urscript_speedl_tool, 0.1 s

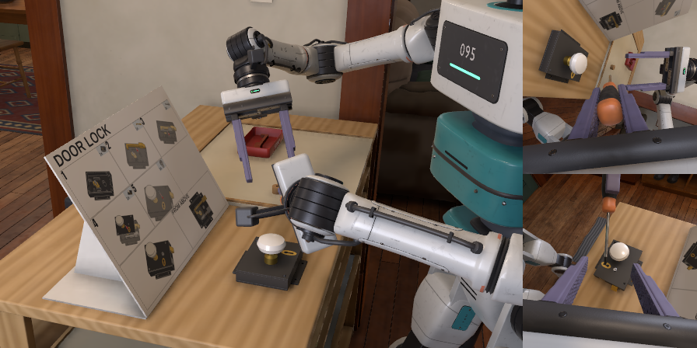R 27 441 1014, 20 76 -62, -98 19 -9, 73. L 55 428 862, -8 43 90, -34 -86 38, 29. Base. Camera 610, 1 40 91, 100 -2 0

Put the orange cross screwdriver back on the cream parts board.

speedl(in_tool([0.202, -0.001, 0.013, 0.34, -0.18, -0.07]), a=5) # right
rq_move(159) # right
speedl(in_tool([0.003, -0.019, 0.054, -0.11, -0.02, 0.03]), a=5) # left
rq_move(252) # left
set_base([0.000, 0.000, 0.00])
